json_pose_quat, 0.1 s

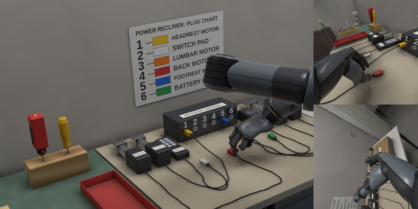R 486 -18 383, 55 83 7, 79 -49 -37, 96, tips 17 -13 122, 29 106 123, 6 107 125, -18 107 121. L 374 478 50, 24 34 -91, 68 -73 -9, 19, tips 17 -29 124, 25 -65 125, 6 -64 125, -13 -40 67. Camera -1032 382 754, 90 23 -36, 23 -97 -7
{"right": {"position": [0.486, -0.018, 0.383], "rotation": [0.460, -0.651, -0.202, -0.569], "gripper": 0.096, "thumb": [0.017, -0.013, 0.122], "index": [0.029, 0.106, 0.123], "middle": [0.006, 0.107, 0.125], "ring": [-0.018, 0.107, 0.121]}, "left": {"position": [0.374, 0.478, 0.050], "rotation": [0.119, -0.912, -0.349, -0.179], "gripper": 0.019, "thumb": [0.017, -0.029, 0.124], "index": [0.025, -0.065, 0.125], "middle": [0.006, -0.064, 0.125], "ring": [-0.013, -0.040, 0.067]}}

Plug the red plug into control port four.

{"left": {"position": [0.378, 0.481, 0.048], "rotation": [0.115, -0.914, -0.349, -0.171], "gripper": 0.021, "thumb": [0.017, -0.028, 0.124], "index": [0.025, -0.067, 0.125], "middle": [0.006, -0.066, 0.125]}}
